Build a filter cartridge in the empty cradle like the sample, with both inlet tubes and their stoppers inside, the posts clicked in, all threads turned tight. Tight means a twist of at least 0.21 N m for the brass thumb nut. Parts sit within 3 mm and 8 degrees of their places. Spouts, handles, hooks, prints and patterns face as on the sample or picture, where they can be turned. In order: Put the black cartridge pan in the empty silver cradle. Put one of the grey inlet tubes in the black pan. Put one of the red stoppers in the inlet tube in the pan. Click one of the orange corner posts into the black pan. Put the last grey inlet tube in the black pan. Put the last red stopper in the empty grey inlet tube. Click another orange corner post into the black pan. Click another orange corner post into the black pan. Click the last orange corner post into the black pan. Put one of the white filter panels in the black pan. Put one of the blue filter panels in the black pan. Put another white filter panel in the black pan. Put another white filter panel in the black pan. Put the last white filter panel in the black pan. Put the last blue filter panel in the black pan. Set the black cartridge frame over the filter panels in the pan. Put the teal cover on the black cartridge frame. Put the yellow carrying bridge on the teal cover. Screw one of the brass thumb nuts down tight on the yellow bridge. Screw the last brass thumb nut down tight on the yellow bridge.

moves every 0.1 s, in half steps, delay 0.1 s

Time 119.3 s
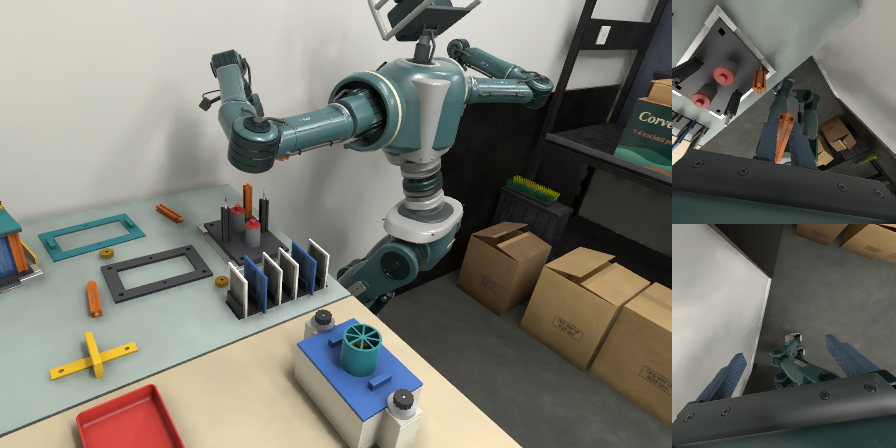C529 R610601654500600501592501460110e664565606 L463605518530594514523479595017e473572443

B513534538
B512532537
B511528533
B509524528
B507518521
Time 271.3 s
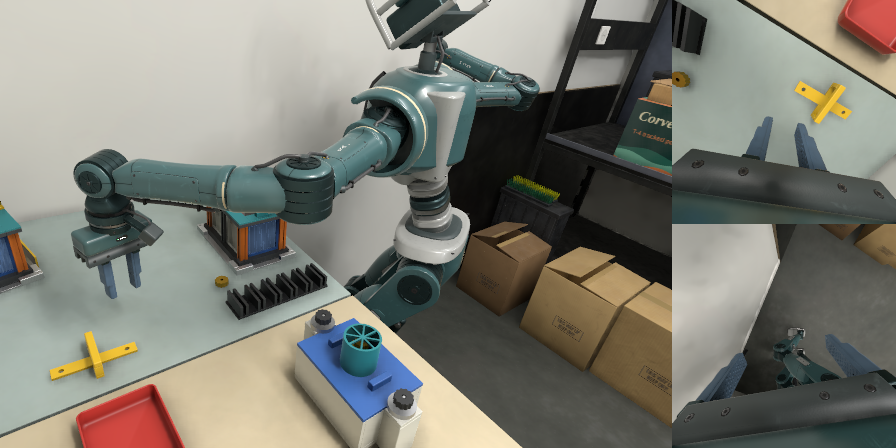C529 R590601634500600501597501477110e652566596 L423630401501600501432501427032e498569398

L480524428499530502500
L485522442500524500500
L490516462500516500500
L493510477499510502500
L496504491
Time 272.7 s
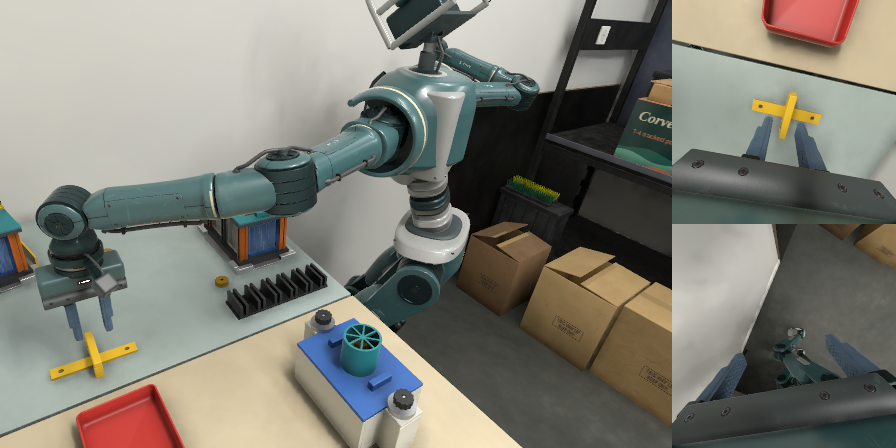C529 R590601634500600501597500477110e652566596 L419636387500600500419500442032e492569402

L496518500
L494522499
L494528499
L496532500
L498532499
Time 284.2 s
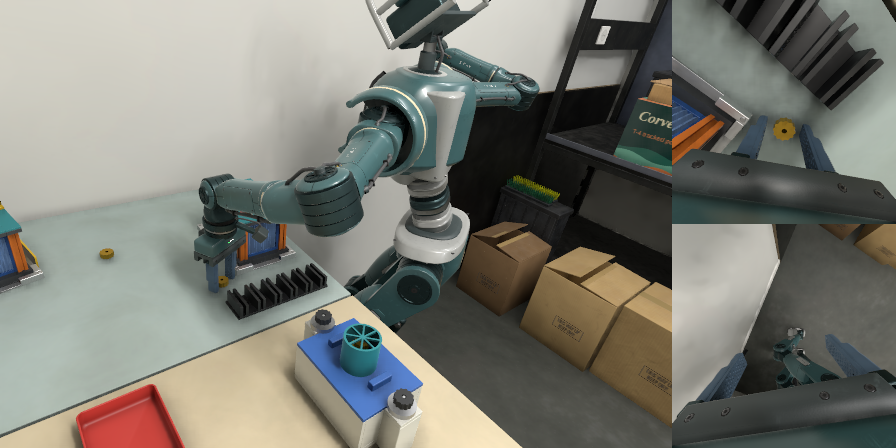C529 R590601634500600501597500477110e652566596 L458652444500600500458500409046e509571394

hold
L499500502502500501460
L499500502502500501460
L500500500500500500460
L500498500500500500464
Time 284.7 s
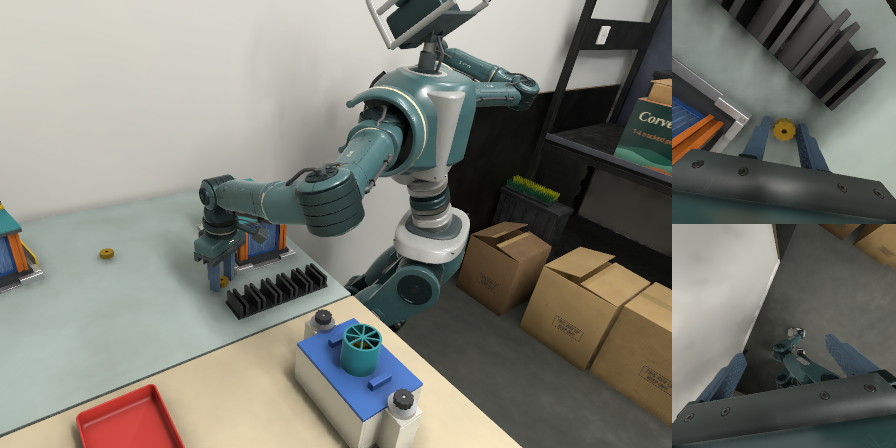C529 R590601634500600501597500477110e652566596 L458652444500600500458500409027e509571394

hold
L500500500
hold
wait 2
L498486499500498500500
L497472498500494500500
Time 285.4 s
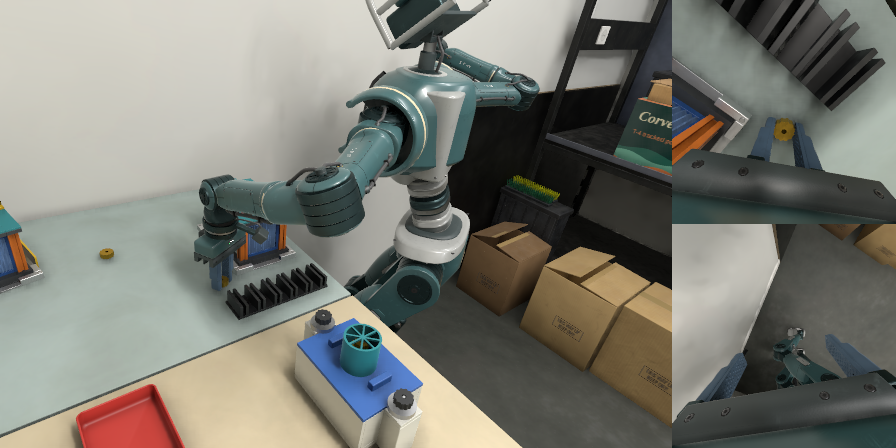C529 R590601634500600501597500477110e652566596 L458651444500600501458500409025e510571394

L493454496498486499500
L487436495498480499500
L485422498500474500500e508508498
L486412504500470500500
L492408514501468498500
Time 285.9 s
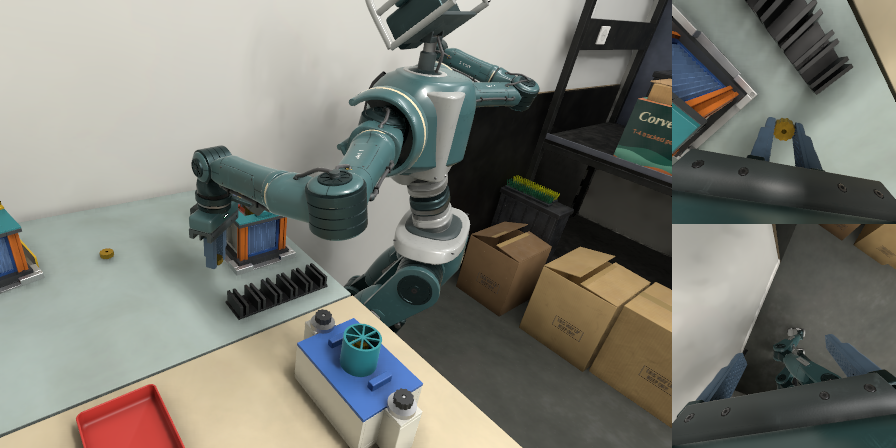C529 R590601634500600501597501477110e652566596 L455632443500600500478500403025e512572393

L496410526501468498500
L503418541500468500500
L511428555500468500500
L520442568500466500500
L527456576501466498500
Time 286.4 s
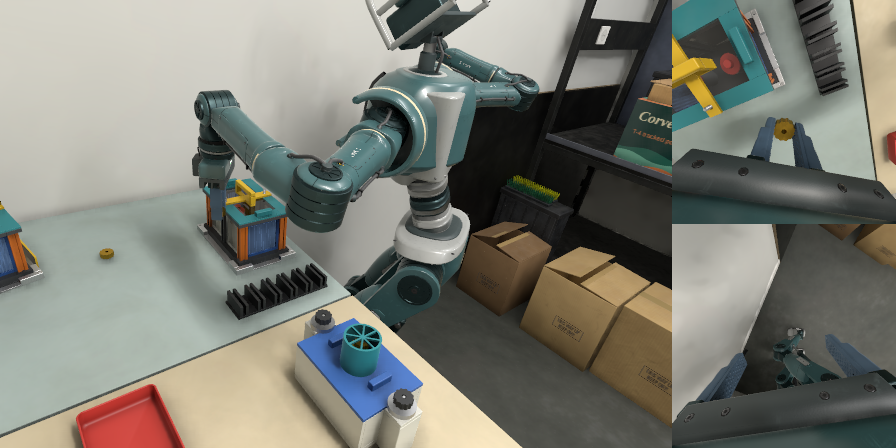C529 R590601634500600501597500477110e652566596 L456612454500600501506501400025e505570395

L532472584501468498500
L535486586500468500500
L539498588500466500500e439472541
L539504588501466498500e438466547
L539512583501468498500
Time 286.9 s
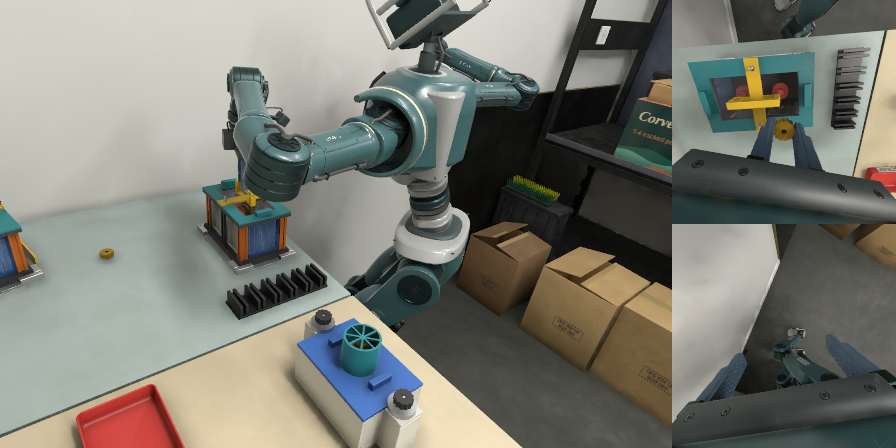C529 R590601634500600501597500477110e652566596 L466607480500600500539500408025e485562407

L536518577501470498500
L531520565503474499500
L527522553502478501500
L517518533500484500500
L509512519501490498500
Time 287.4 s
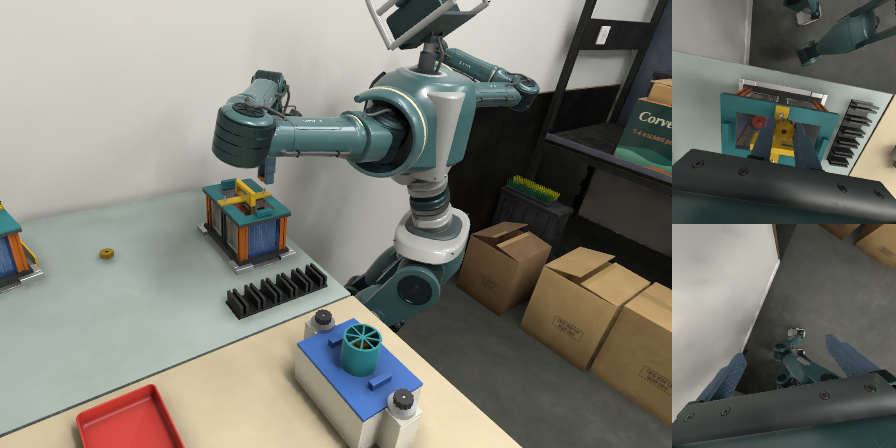C529 R590601634500600501597500477110e652566596 L474613496500600500558500419025e472559420

L504504509
hold
hold
hold
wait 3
L492508493499500502500
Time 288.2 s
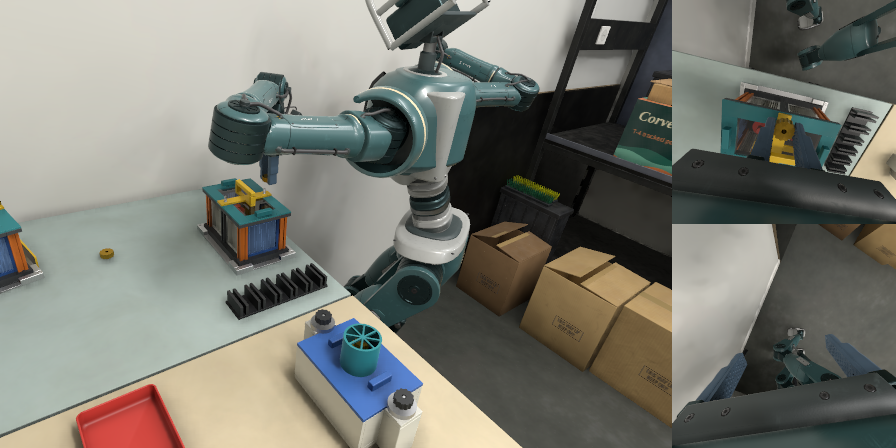C529 R590601634500600501597500477110e652566596 L475613497501600500560500420025e472559421

L487514487
L489512491
L495506497
L498504499
L500504500
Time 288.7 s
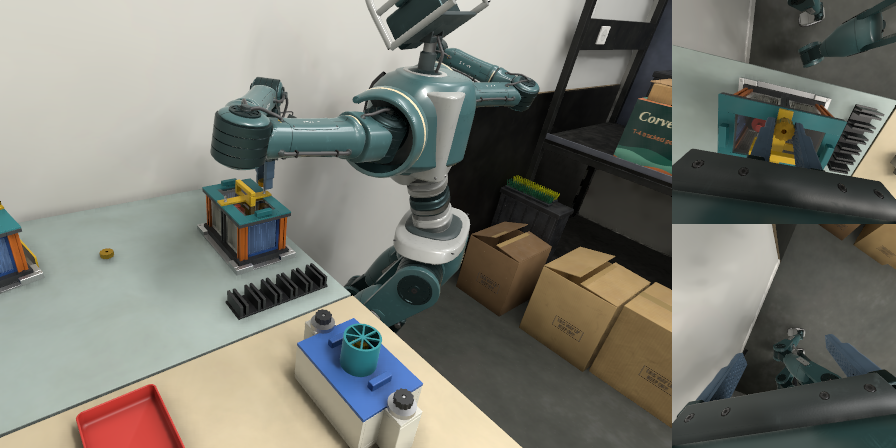C529 R590601634500600501597500477110e652566596 L473616495500600500560500420025e473560419

L502504501
L502506501
L500506500
L500506500
L500506500
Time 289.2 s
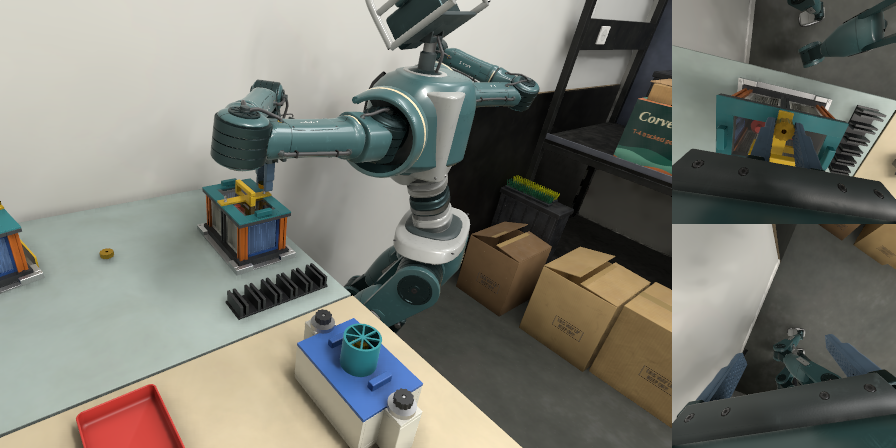C529 R590601634500600501597500477110e652566596 L473617495500600500560500420025e473561419

L500506500
L500504500
hold
hold
L500504500
L500506500
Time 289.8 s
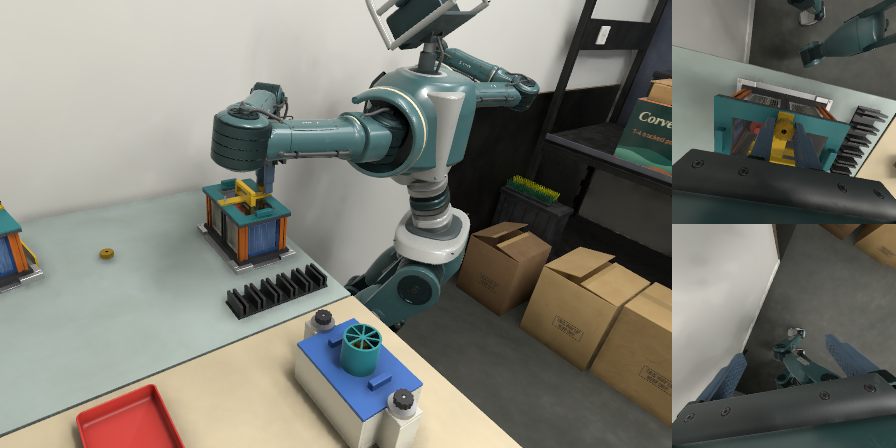C529 R590601634500600501597500477110e652566596 L473618495500600500560500420025e473561419

L500508500
L500506500
hold
hold
hold
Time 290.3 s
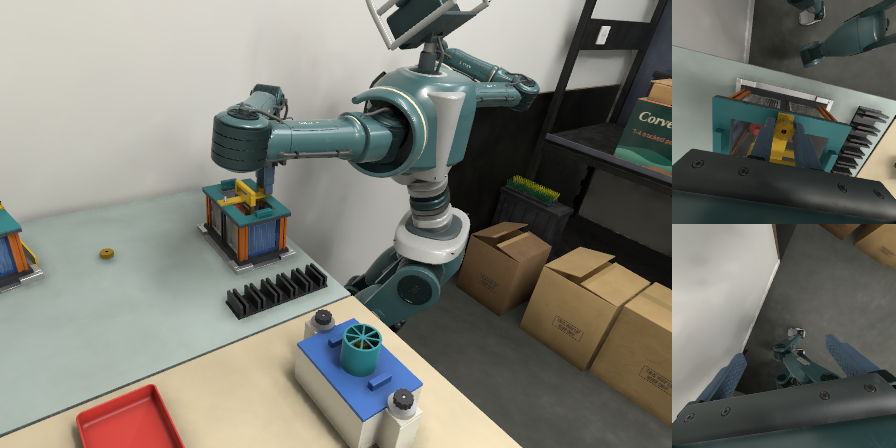C529 R590601634500600501597501477110e652566596 L473619495500600500560500420025e472561419

hold
L500506500500546500500
L500506500500590500500e500500500
L500506500500606500500
L500506500500608500500
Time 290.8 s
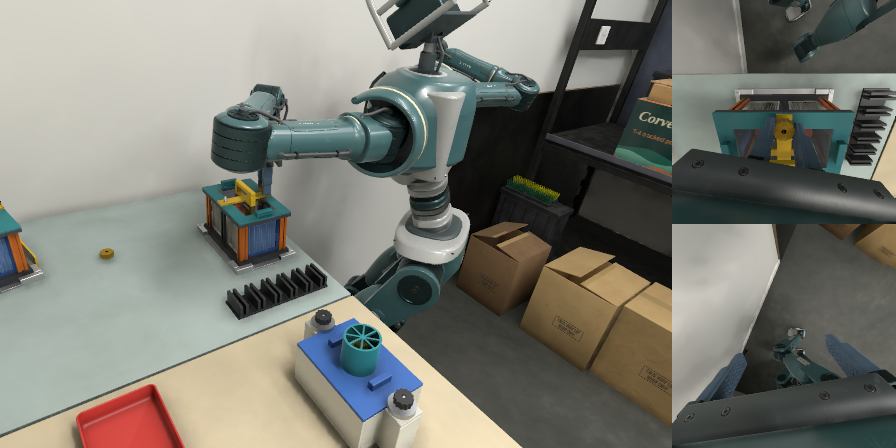C529 R590601634500600501597501477110e652566596 L473619495500600500521500402025e472561419

L500506500500608500500
L500506500500608500500e501496503
L500506500498610499500
L500506500498608499500
L500504500500608500500
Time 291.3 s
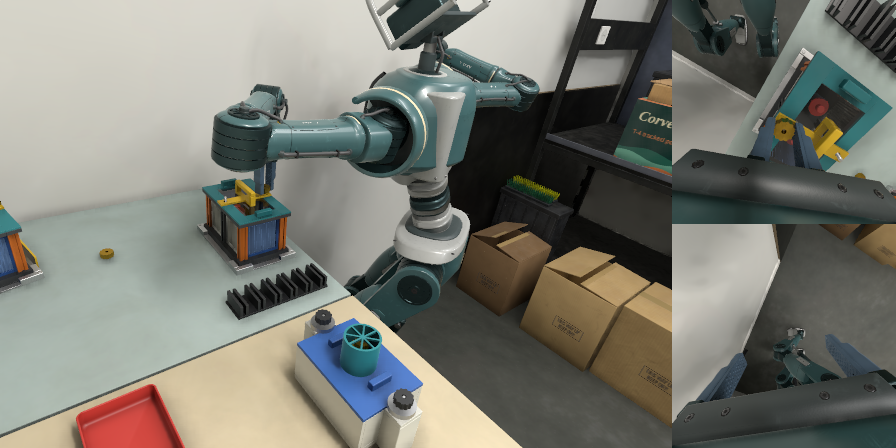C529 R590601634500600501597501477110e652566596 L473619495500600500428500430025e472562420

L500504500500608500500
L500504500500608500500
L500504500500606500500e500498504
L500506500500608500500
L500506500500608500500
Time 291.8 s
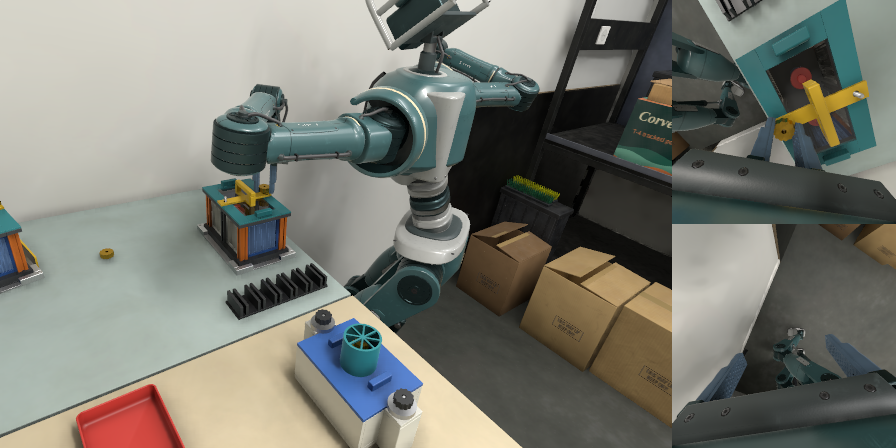C529 R590601634500600501597500477110e652566596 L473619495500600500403500523025e472562419

L500504500498610499500
L500504500500608500500e500500504
L500504500500606500500
L500504500500606500500
L500504500500608500500
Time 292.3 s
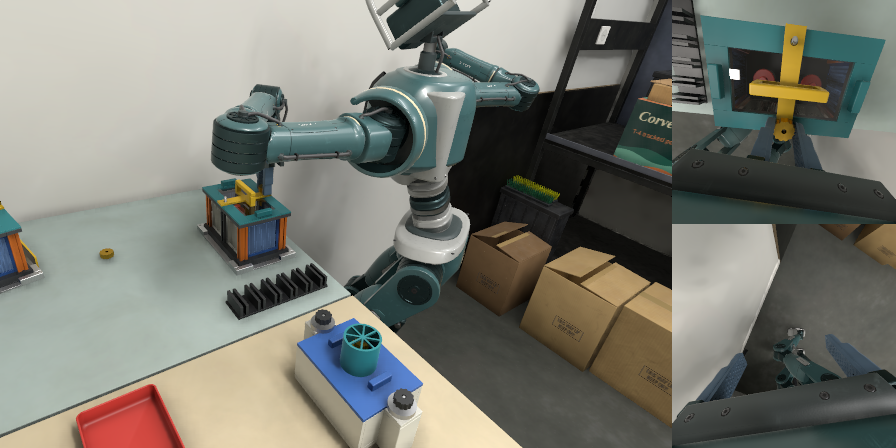C529 R590601634500600501597501477110e652566596 L473619495500600500468500595025e472563419

L500504500500610500500e500502500
L500504500500608500500
L500504500500606500500
L500504500500608500500e500502500
L500504500500608500500
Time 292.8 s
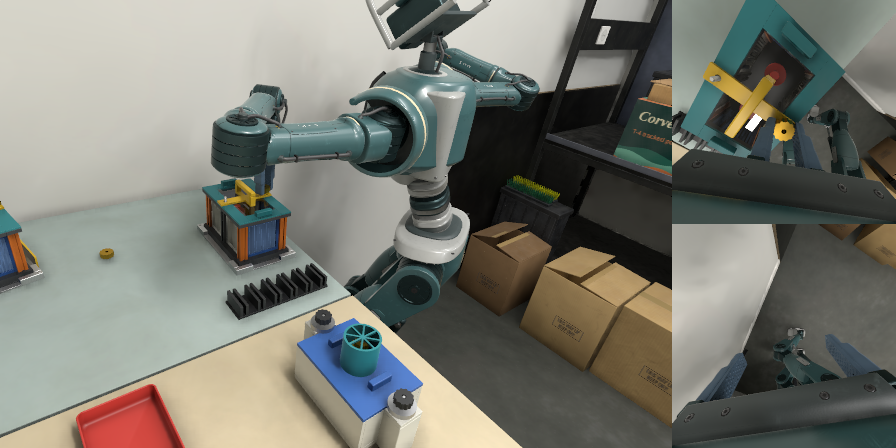C529 R590601634500600501597500477110e652566596 L473619495500600500563500578025e472564419

L500504500500608500500
L500504500499600502500e499498502
L500504500499562502500
L500504500500524500500
hold
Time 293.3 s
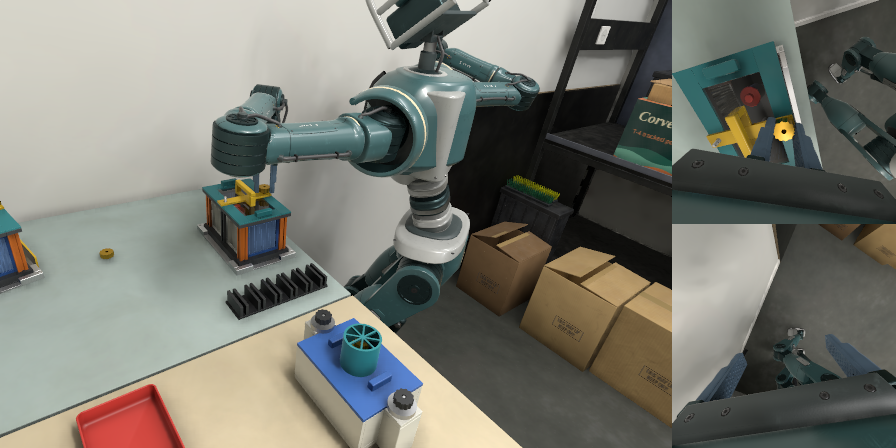C529 R590601634500600501597501477110e652566596 L473619495500600500599500511025e472563419

hold
L500504500500502500513
hold
hold
hold
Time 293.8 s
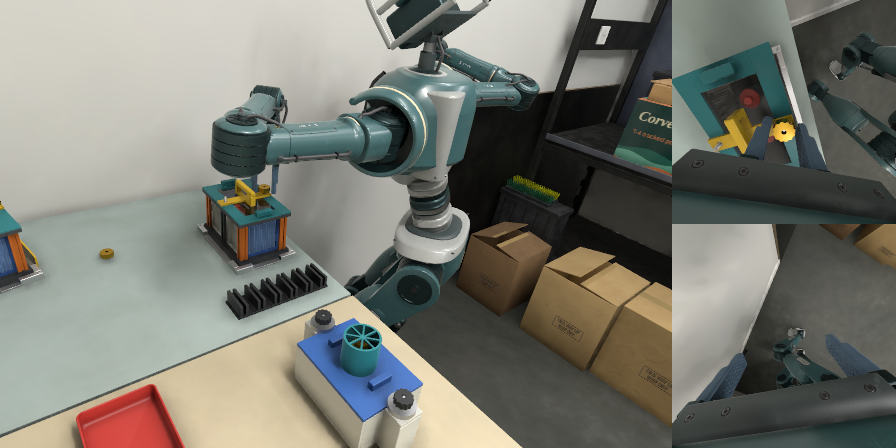C529 R590601634500600501597500477110e652566596 L473620495500600500600500509038e472564419

hold
L500498500
L500494500500492500500
L500496500500456500500
L500498500500416500500
L500500500500400500500
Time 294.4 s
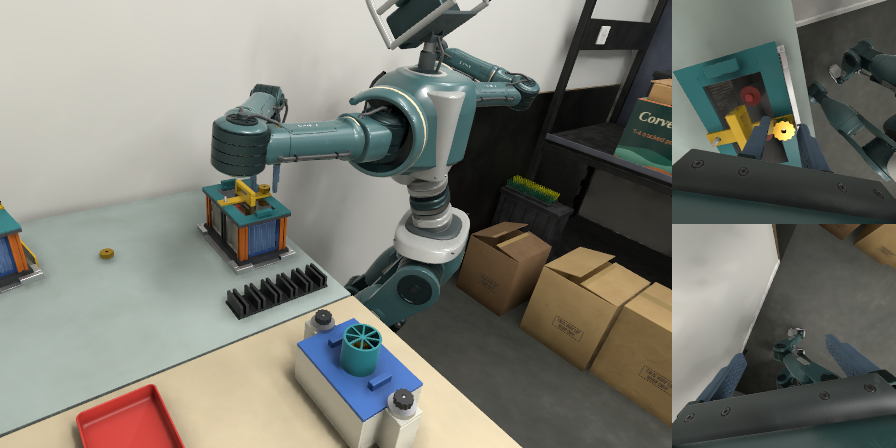C529 R590601634500600501597500477110e652566596 L473619495500600500595500532038e472564419

L500500500500396500500e500496500
L500500500500394500500
L500500500500394500500
L500500500500396500500e500494500
L500500500500396500500
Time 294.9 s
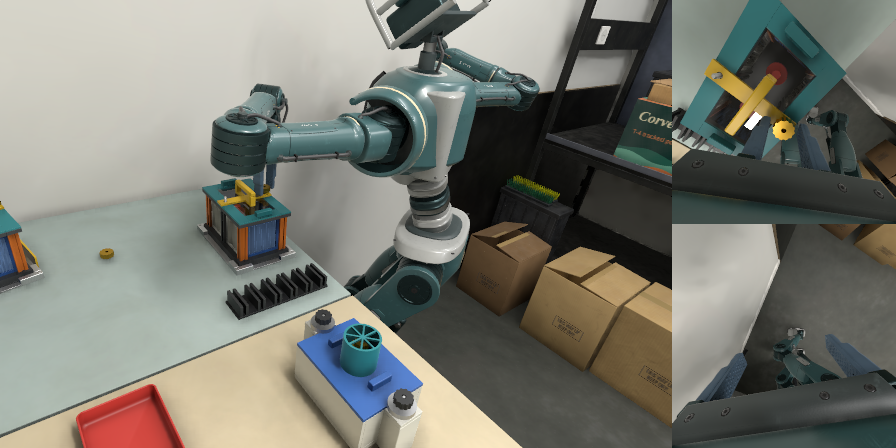C529 R590601634500600501597500477110e652566596 L473619495500600500526500597038e472563420

L499500502500396500500
L500502500500396500500
L500500500502396501500e503494499
L500500500502396501500
L500500500500396500500
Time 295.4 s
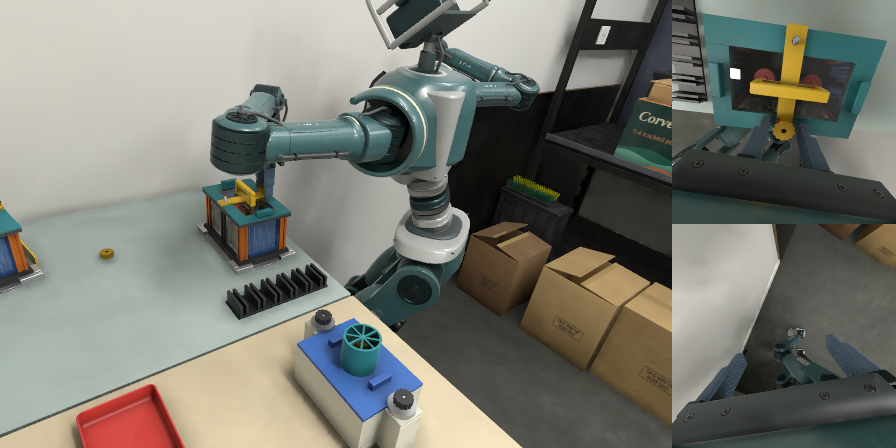C529 R590601634500600501597500477110e652566596 L473619495500600500441500580038e472562420

L500500500500394500500
L500500500500396500500
L500500500500396500500e500494500
L500500500500394500500
L500500500500394500500
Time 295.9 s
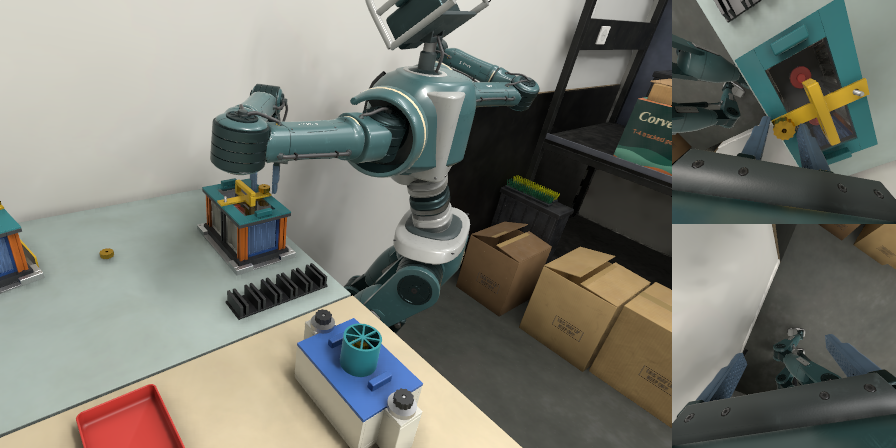C529 R590601634500600501597500477110e652566596 L473619495500600500401500485038e472562420

L500500500500398500500
L500500500500396500500e501494498
L500500500500396500500
L500500500500396500500
L500500500500398500500
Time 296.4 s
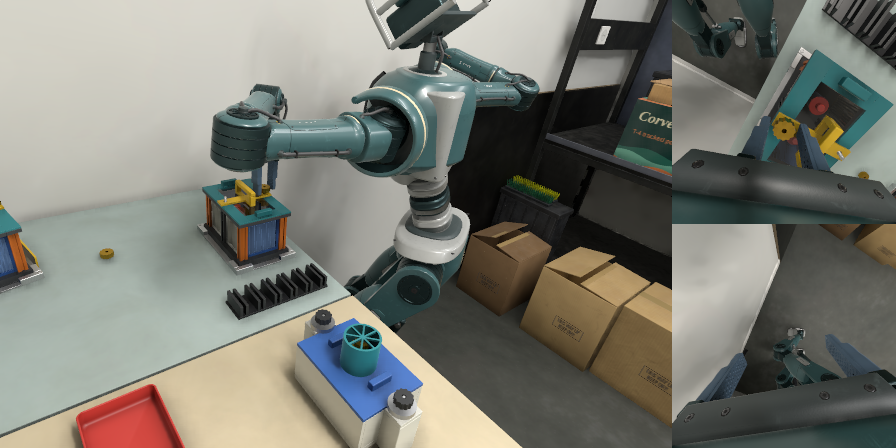C529 R590601634500600501597501477110e652566596 L473619495500600500450500413038e472561420

L500500500500396500500e501494498
L500500500500396500500
L500500500500396500500
L500500500500398500500
L500500500500394500500e500494504
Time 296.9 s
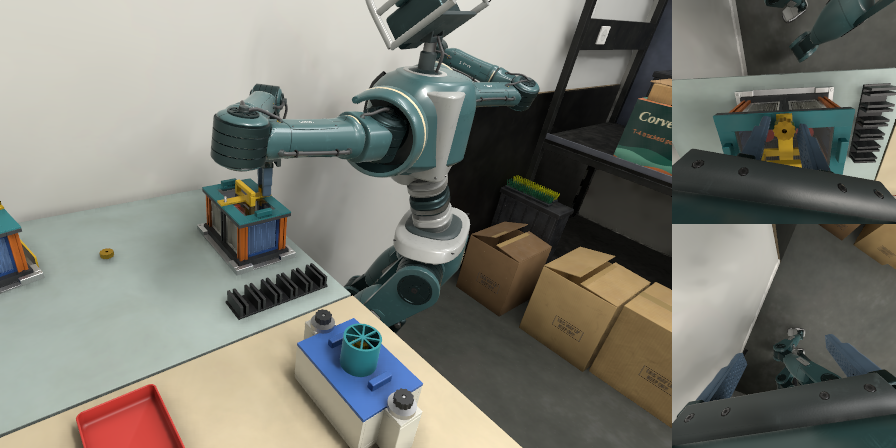C529 R590601634500600501597500477110e652566596 L473619495500600500553500415038e472561419

L502500501500394500500
L500500500500404500500
L500500500500440500500
L500500500500478500500
hold
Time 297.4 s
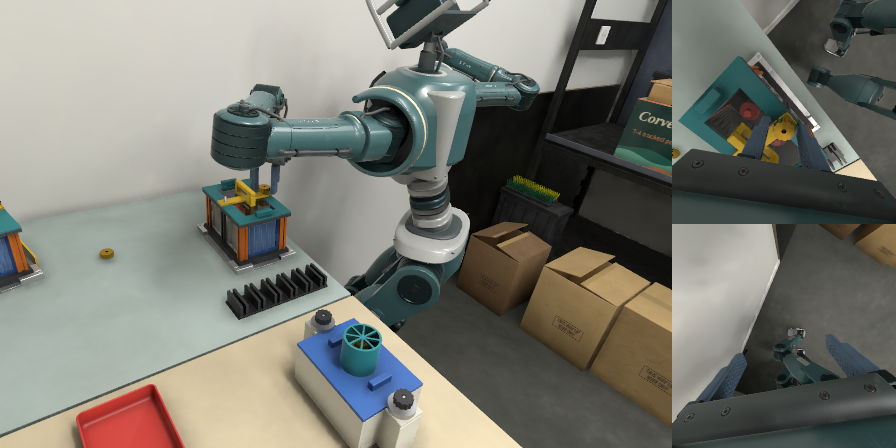C529 R590601634500600501597500477110e652566596 L473619495500600500597500475038e472560420

L500500500500500500462
hold
hold
hold
hold
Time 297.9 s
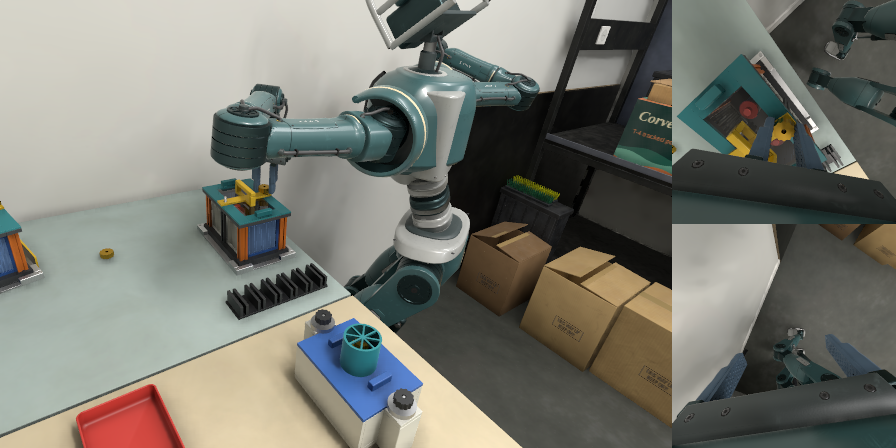C529 R590601634500600501597500477110e652566596 L473619495500600500597500476027e472560420

hold
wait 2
L500500500500544500500
L500500500500588500500
L500500500500606500500e501496498
L500500500500604500500
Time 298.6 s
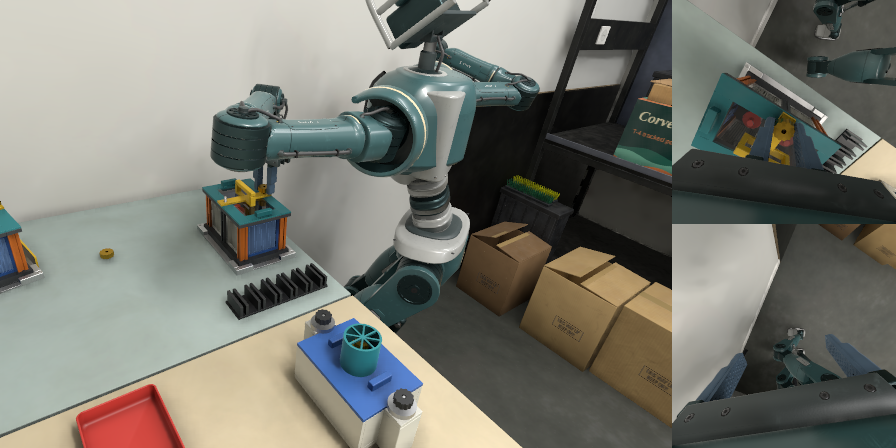C529 R590601634500600501597501477110e652566596 L473619495500600500572500430027e472561419

L500500500500604500500
L500500500500604500500
L500500500499606502500
L499500502500604500500e499498502
L499500502500606500500
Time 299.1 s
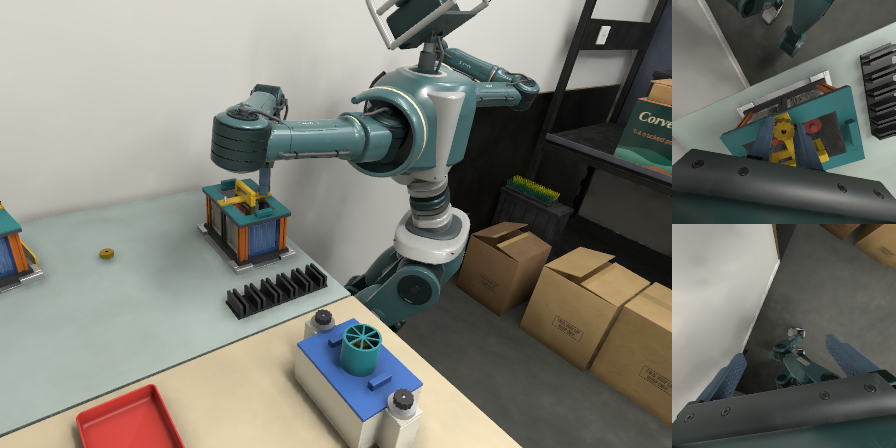C529 R590601634500600501597500477110e652566596 L473619495500600500482500402027e472561419

L499500502500606500500
L499500502500604500500
L499500502500606500500e499498502
L499500502500606500500
L499500502500604500500
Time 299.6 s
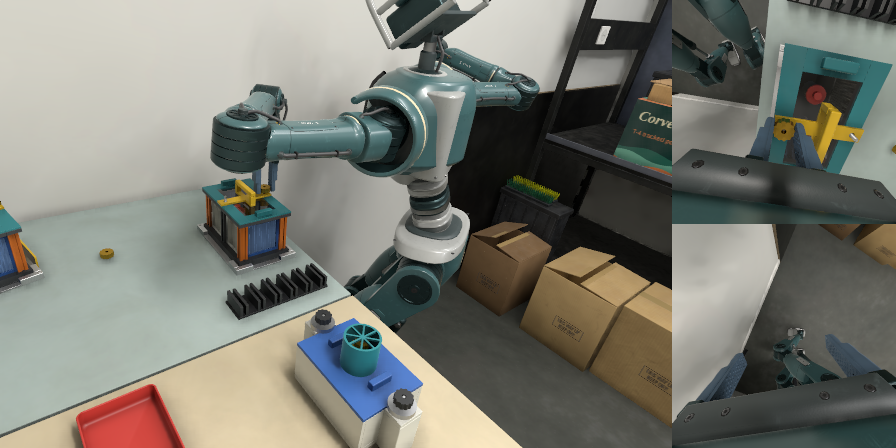C529 R590601634500600501597500477110e652566596 L473619495500600500407500462027e472562420

L499500502500606500500
L499500502500604500500e500496500
L499500502500604500500
L501500503500606500500
L502500501500604500500
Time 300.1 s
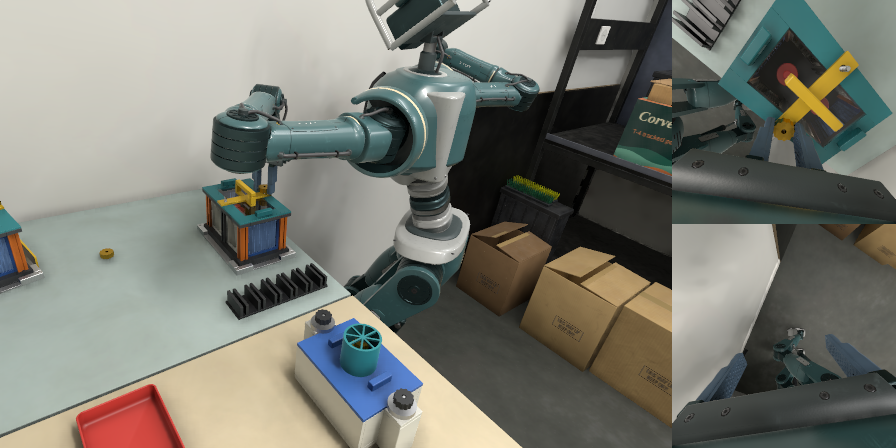C529 R590601634500600501597501477110e652566596 L473619495500600500418500557027e472562420

L502500501500604500500
L502500501500606500500e500500500
L500500500500606500500
L500500500500604500500
L500500500500604500500
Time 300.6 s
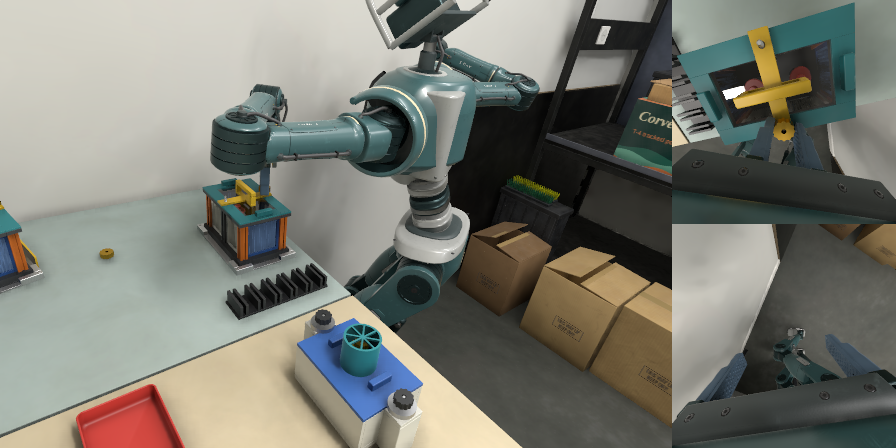C529 R590601634500600501597500477110e652566596 L473619495500600500503500600027e472563420

L500500500500604500500e501496498
L501500498500606500500
L501500498500606500500
L501500498500606500500
L500500500500604500500
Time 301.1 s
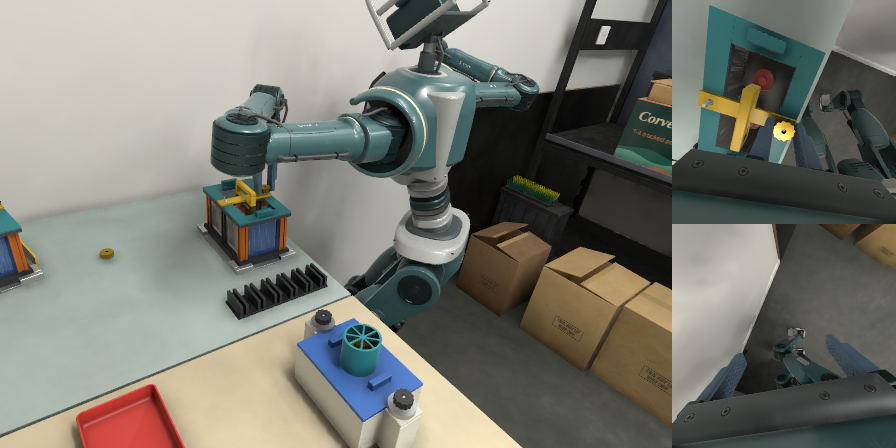C529 R590601634500600501597501477110e652566596 L473619495500600500586500552027e472564419

L500500500500596500500e500500500
L500500500500560500500
hold
L498500499500504500500
hold
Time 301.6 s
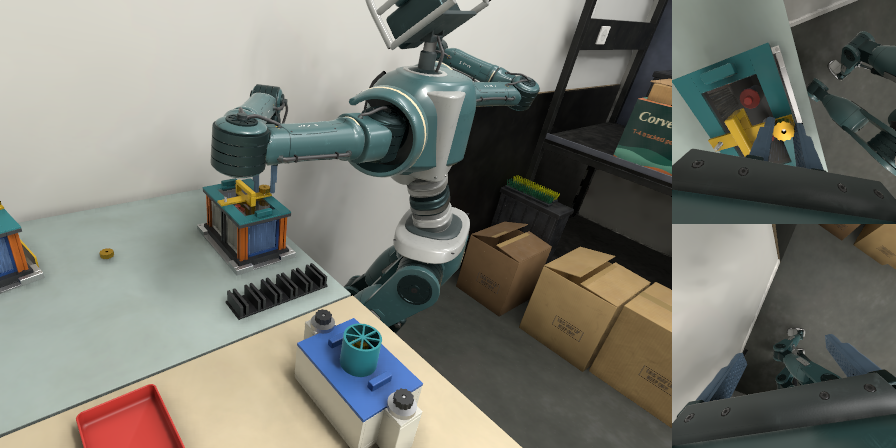C529 R590601634500600501597500477110e652566596 L473619495500600500600500508027e472564419

hold
L500500500500498500511
hold
hold
L500500500
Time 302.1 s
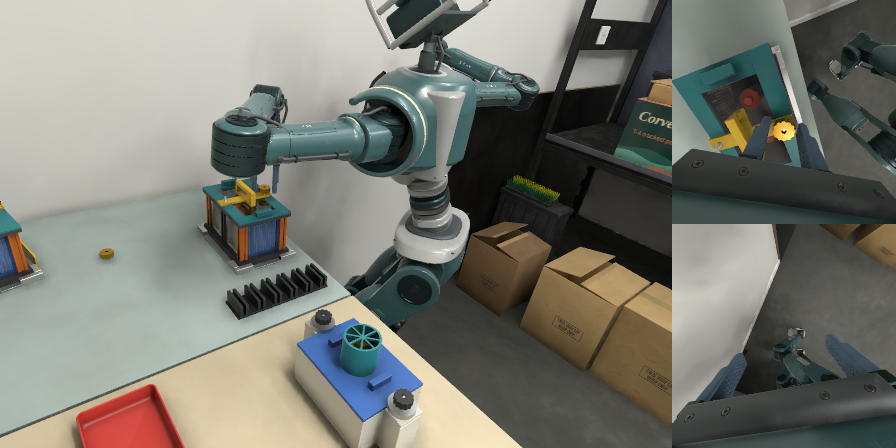C529 R590601634500600501597500477110e652566596 L473619495500600500600500508038e472564419

L500500500500494500500
L500500500500456500500
L501500498500416500500
L501500498500398500500e502492501
L500500500500396500500
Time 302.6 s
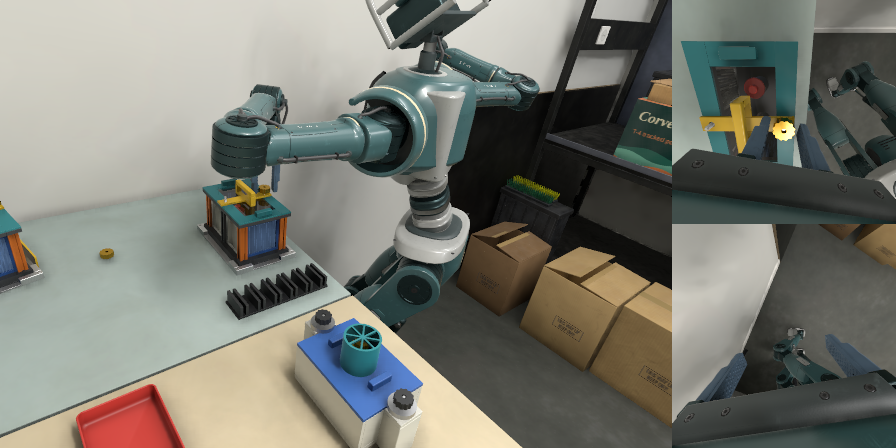C529 R590601634500600501597501477110e652566596 L473619495500600500582500557038e472563419

L502498501500396500500
L500500500500396500500
L500500500500396500500
L500500500500396500500e500494500
L500500500500396500500
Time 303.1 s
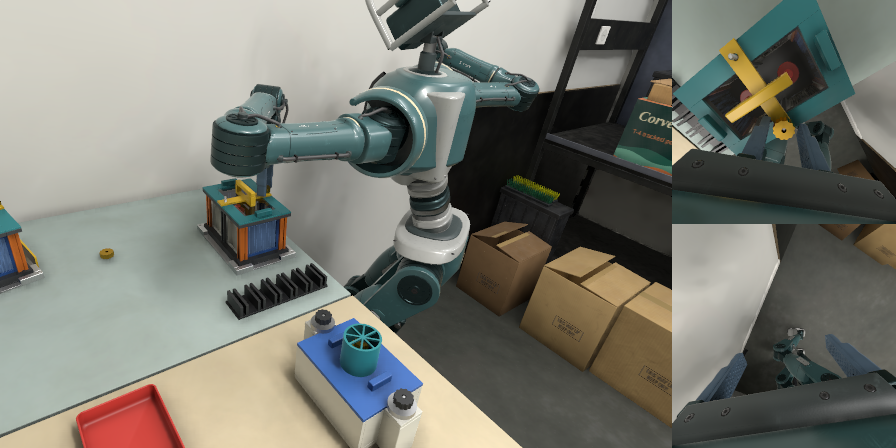C529 R590601634500600501597500477110e652566596 L473619495500600499507500600038e472563419

L500500500500396500500
L500500500500396500500
L500500500502396501500e502496501
L500500500502396501500
L500500500500394500500
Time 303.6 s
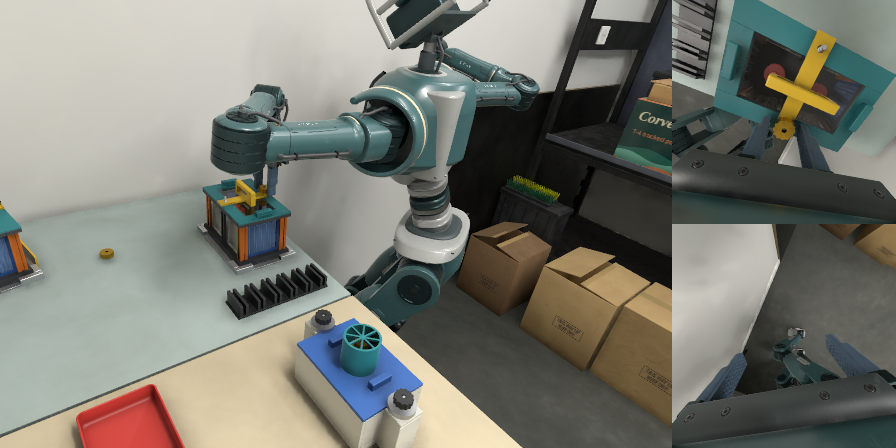C529 R590601634500600501597500477110e652566596 L473619495500600500415500552038e472562419

L500500500500396500500
L500500500500396500500e501494498
L500500500500394500500
L500500500500394500500
L500500500500394500500
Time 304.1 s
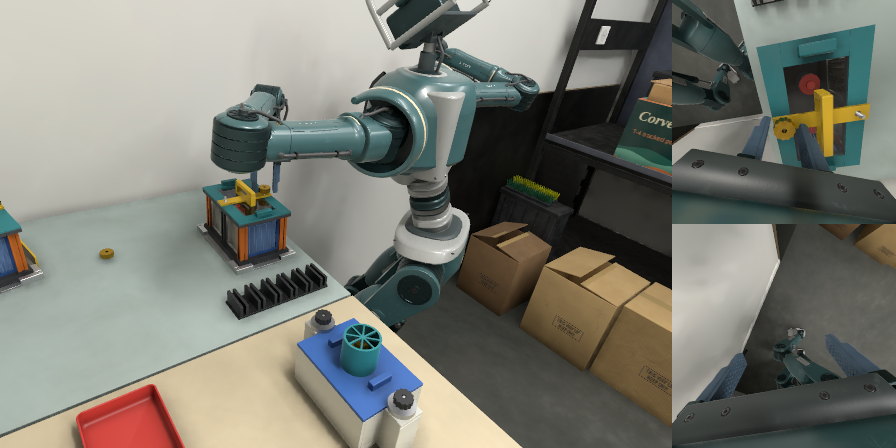C529 R590601634500600501597501477110e652566596 L473619495500600500410500457038e472562419

L500500500500396500500e501492498
L500500500500396500500
L500500500500396500500
L500500500500394500500
L500500500500394500500
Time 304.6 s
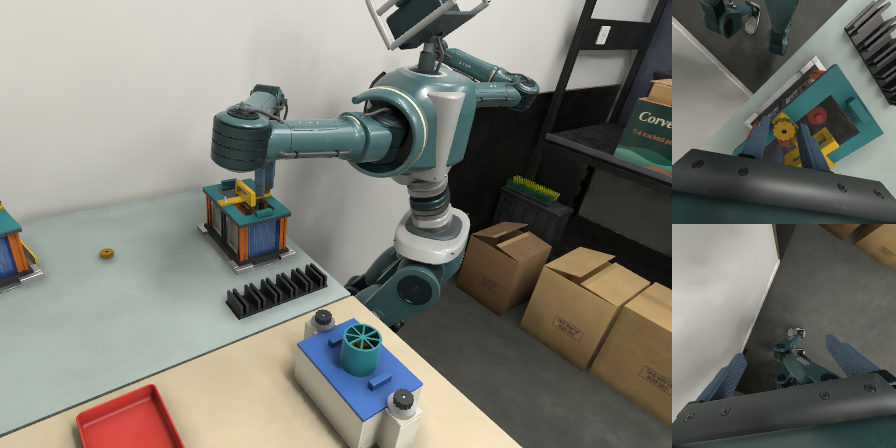C529 R590601634500600501597500477110e652566596 L473619495500600500488500401038e472561419

L502500501500396500500e500494500
L500500500500396500500
L500500500500394500500
L500500500500394500500
L500500500500394500500e501490503
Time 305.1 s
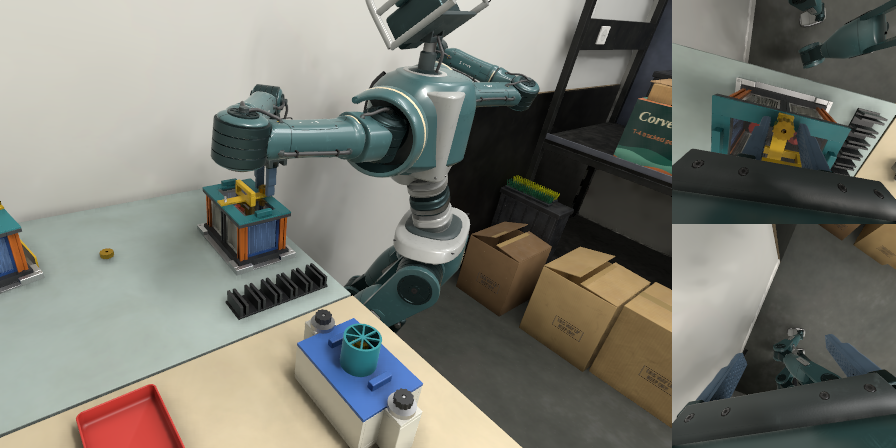C529 R590601634500600501597500477110e652566596 L473619495500600500577500436038e473561419

L500500500500404500500
L500500500500440500500
L500500500
hold
L500500500500500500462
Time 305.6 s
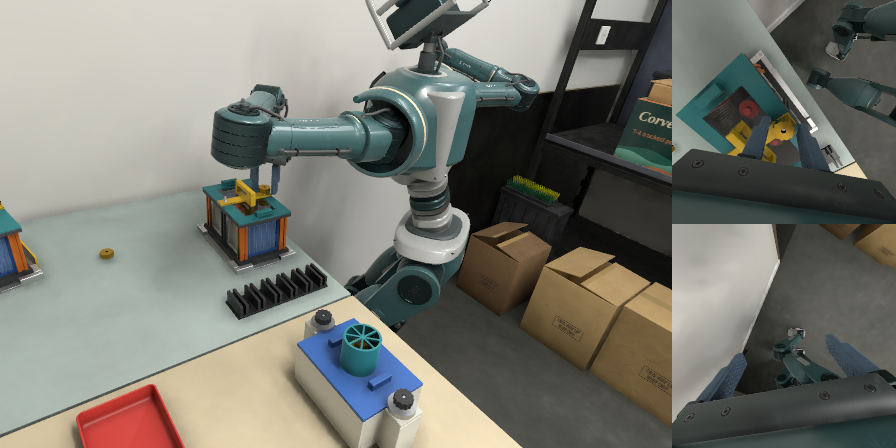C529 R590601634500600501597500477110e652566596 L473619495500600500597500477038e473560419

hold
hold
hold
hold
hold
L500500500500544500500
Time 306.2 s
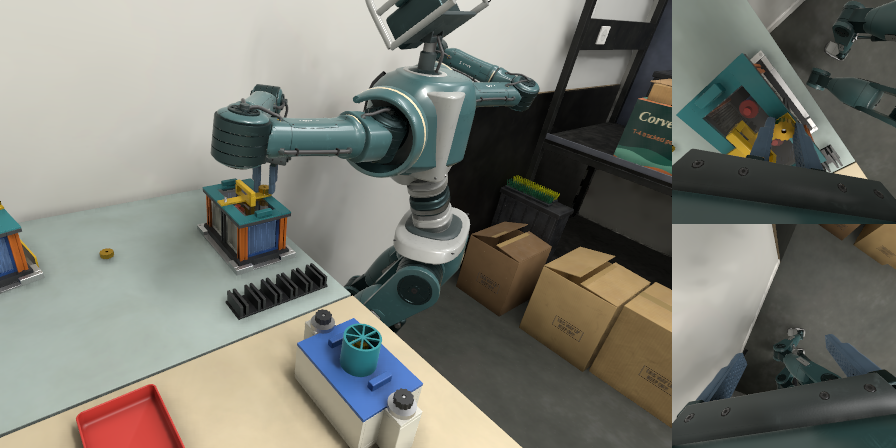C529 R590601634500600501597500477110e652566596 L473619495500600500597500477026e473560419

L500500500500588500500
L500500500500604500500
L500500500500604500500
L500500500500604500500e500500500
L500500500500606500500
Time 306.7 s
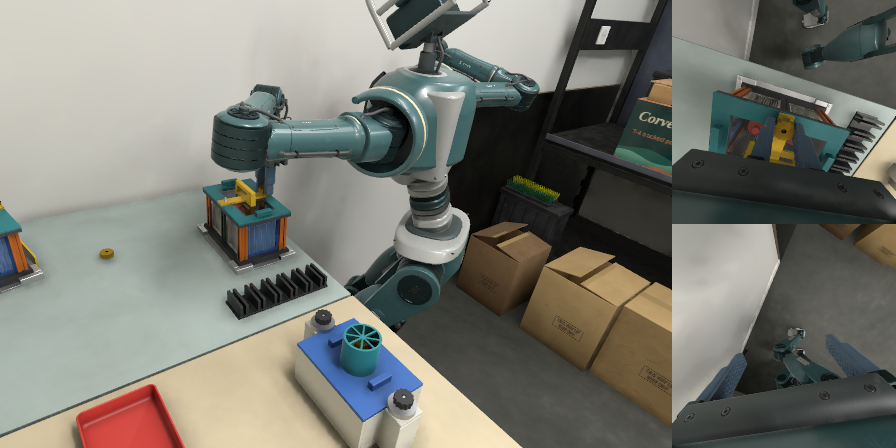C529 R590601634500600501597500477110e652566596 L473619495500600500549500413025e473561419

L500500500499604502500
L500500500500604500500e500498504
L500500500500604500500
L499500502500606500500
L499500502500606500500
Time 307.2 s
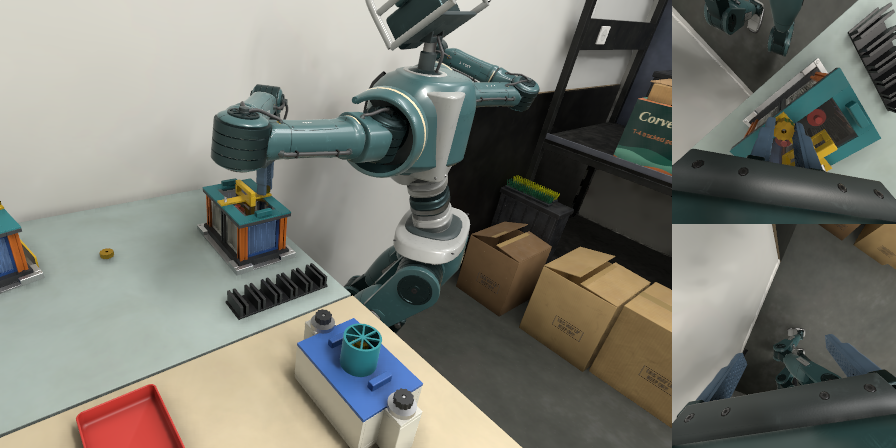C529 R590601634500600501597501477110e652566596 L473619495500600500454500411025e473562419

L500500500500606500500e500500500
L500500500500606500500
L500500500500604500500
L500500500500604500500
L500500500500604500500e500496504
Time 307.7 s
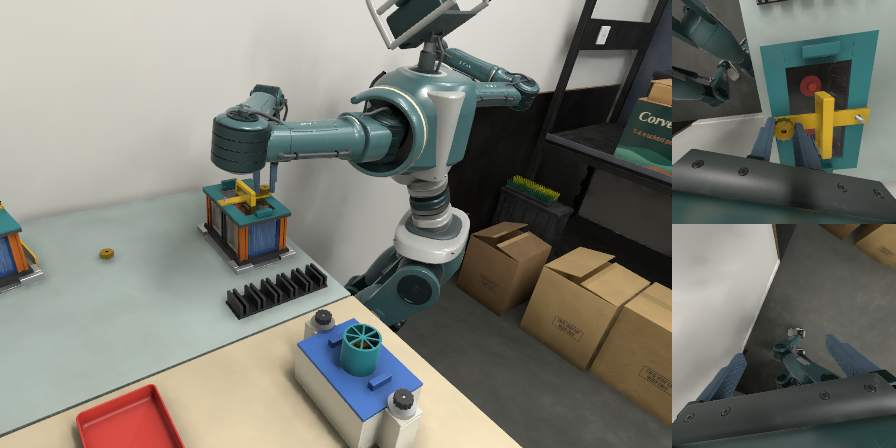C529 R590601634500600501597500477110e652566596 L473619495500600500400500490025e472563419

L502500501500604500500
L502500501500606500500
L502500501500606500500
L502500501500606500500
L502500501500606500500e500498500
